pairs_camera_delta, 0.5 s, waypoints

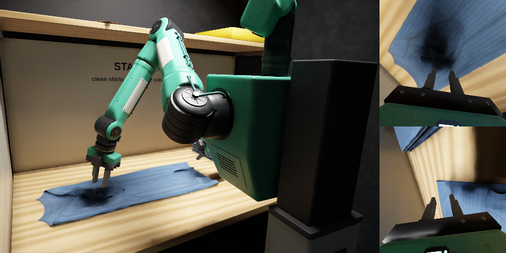R 36 131 1250, -41 55 73, 36 83 -43, 35. L -322 197 932, -24 93 28, 91 31 -27, 32. Base. Camera 493, 4 -98 -21

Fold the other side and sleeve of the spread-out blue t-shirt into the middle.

R: position x=+0 y=+0 z=+0 rotation rx=+0.0 ry=+0.1 rz=+0.1 | L: position x=-19 y=+9 z=+14 rotation rx=+0.2 ry=-25.5 rz=-13.1
